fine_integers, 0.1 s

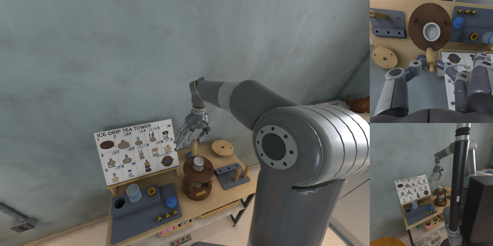R 536 172 335, -3 4 -100, -44 90 5, 18, tips 0 -22 175, 30 108 170, 0 19 177, -30 95 176. Base. Camera 28 167 811, 81 9 -58, 12 -99 0
53573,17248,33515,7108,-30418,-757,1784,0,-2226,17517,3034,10802,17028,0,1887,17744,-3034,9504,17637,0,0,0

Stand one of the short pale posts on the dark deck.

53522,17168,32622,7038,-30488,-840,314,0,-1004,17074,3034,10854,16984,0,20,17037,-3034,9545,17636,-13,-1,7
